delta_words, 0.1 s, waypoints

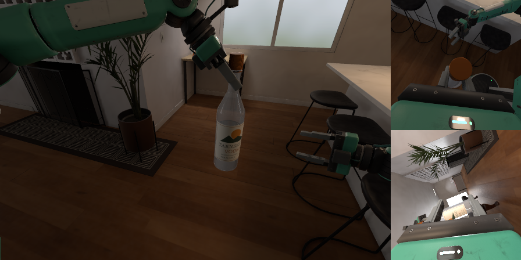R 334 334 451, -79 15 60, 1 97 -22, 62. L 98 133 438, 65 76 -5, -9 0 -100, 28. Base. Head 17 32. Camera 1344, 0 53 85, 100 0 0

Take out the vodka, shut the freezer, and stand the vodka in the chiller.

R up 1 near 1 cw 1 L left 1 up 3 near 1 tipaway 0 close 28 B557498467 E499500
